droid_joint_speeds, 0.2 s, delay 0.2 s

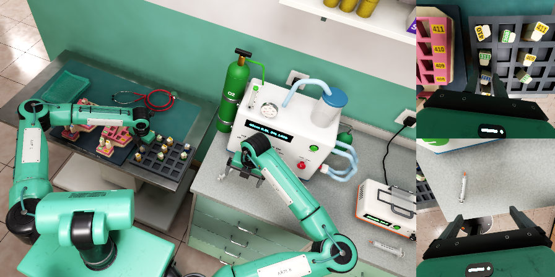R joints 105 55 -88 113 -77 100 -121, 512 -264 257, 0 0 -100, 0 -100 0, 110. L joints 90 41 -102 99 88 -79 47, 597 199 48, -1 0 -100, -19 -98 0, 33. Torso joints 529. Camera -79 -243 1248, 57 13 -81, 36 -93 11

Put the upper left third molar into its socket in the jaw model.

[0.00, 0.00, 0.00, 0.00, 0.00, 0.00, 0.00, 0.00, 0.00, 0.00, 0.00, 0.00, 0.00, 0.00, 0.00, 0.70, 0.000]
